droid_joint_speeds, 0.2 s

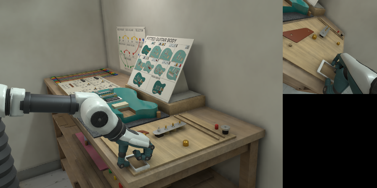R joints -1 50 70 56 -39 -7, 397 -605 844, 0 0 -100, 98 -19 0, 27, tips 16 18 107, 16 77 107, 6 43 71, -10 41 64, -21 40 57. Torso joints 457. Base. Camera 20 -1156 1272, 57 76 -30, 78 -62 -7

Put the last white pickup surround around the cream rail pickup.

[-0.02, 0.03, 0.04, 0.00, -0.01, 0.04, 0.88, -0.003, 0.021, -0.003, 0.003, -0.015, -0.005, 0.000, 0.000, -0.011, 0.000, -0.001, -0.015, -0.002, 0.000, -0.010, 0.000, 0.000, 0.000, 0.00]
